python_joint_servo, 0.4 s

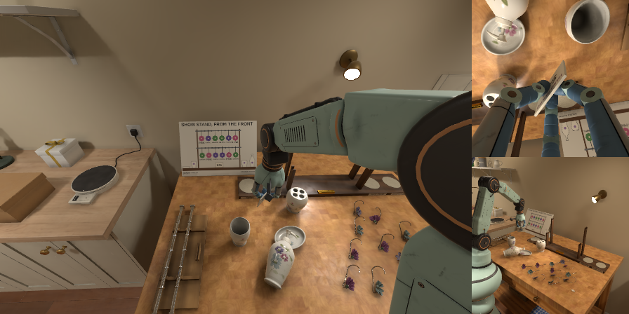R joints -12 11 109 -1 51 -35, 448 92 208, 9 2 -100, 67 74 8, 1, tips 0 -8 147, 7 6 145, -6 5 146. Torso joints 318. Base. Camera 55 207 684, 79 -3 -61, -4 -100 0
arm.servo_j([-0.205, 0.188, 1.897, -0.017, 0.892, -0.617])
arm.gripper.move(0.001)
arm.move_thumb(0.000, -0.008, 0.147)
arm.move_index(0.007, 0.006, 0.145)
arm.move_middle(-0.006, 0.005, 0.146)
torso.move(0.318)
base.move(0.000, 0.000, 0.000)

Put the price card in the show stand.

arm.servo_j([-0.004, 0.274, 1.772, -0.021, 0.960, -0.547])
arm.gripper.move(0.000)
arm.move_thumb(0.000, 0.004, 0.141)
arm.move_index(0.002, -0.003, 0.140)
arm.move_middle(0.000, -0.006, 0.140)
